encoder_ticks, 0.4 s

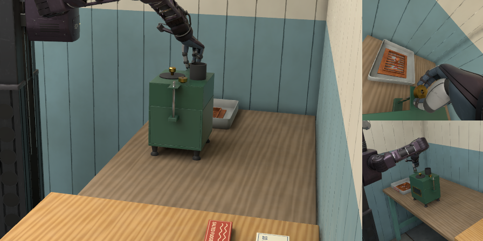R joints 107 26 -125 101 75 -29 40, 524 0 270, 0 -1 -100, 69 72 -1, 23, tips 11 22 104, 20 57 105, 5 58 105, -8 36 47, -18 35 43. Torso joints 712. Base. Camera 513 -1968 683, -1 95 -30, 100 2 3
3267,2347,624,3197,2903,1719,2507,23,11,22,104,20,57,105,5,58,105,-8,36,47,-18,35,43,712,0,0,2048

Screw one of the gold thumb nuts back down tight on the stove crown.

3221,2307,710,3264,2662,1381,3073,8,15,32,101,19,51,104,6,52,103,-8,36,47,-18,35,43,712,0,0,2048
